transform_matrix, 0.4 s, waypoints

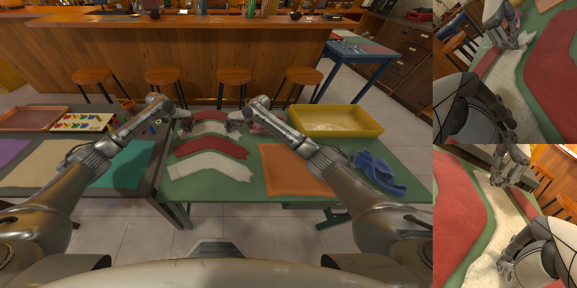R 711 -86 817, 0 1 -100, 47 88 1, 0, tips 20 58 127, 23 65 135, 6 55 131, -12 60 131. L 713 157 827, 0 0 -100, -44 90 0, 1, tips 17 -40 134, 25 -56 135, 6 -57 135, -11 -57 131. Base. Head 0 50. Camera 130 2 1398, 64 0 -77, 0 -100 0
right matrix: -0.880 0.474 0.001 0.711 0.474 0.880 0.006 -0.086 0.002 0.006 -1.000 0.817; gripper: 0.000; thumb: 0.020 0.058 0.127; index: 0.023 0.065 0.135; middle: 0.006 0.055 0.131; ring: -0.012 0.060 0.131
left matrix: -0.899 -0.437 0.004 0.713 -0.437 0.899 -0.001 0.157 -0.003 -0.003 -1.000 0.827; gripper: 0.001; thumb: 0.017 -0.040 0.134; index: 0.025 -0.056 0.135; middle: 0.006 -0.057 0.135; ring: -0.011 -0.057 0.131
base: 0.000 0.000 0.000
head: -0.002 0.871

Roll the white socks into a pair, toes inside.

right matrix: -0.880 0.474 0.000 0.711 0.474 0.880 -0.003 -0.087 -0.002 -0.003 -1.000 0.813; thumb: 0.023 0.081 0.114; index: 0.022 0.039 0.123; middle: 0.005 0.051 0.129; ring: -0.012 0.058 0.131
left matrix: -0.899 -0.437 0.003 0.714 -0.437 0.899 -0.002 0.157 -0.002 -0.003 -1.000 0.822; gripper: 0.000; thumb: 0.018 -0.045 0.134; index: 0.025 -0.055 0.135; middle: 0.006 -0.055 0.135; ring: -0.011 -0.055 0.131
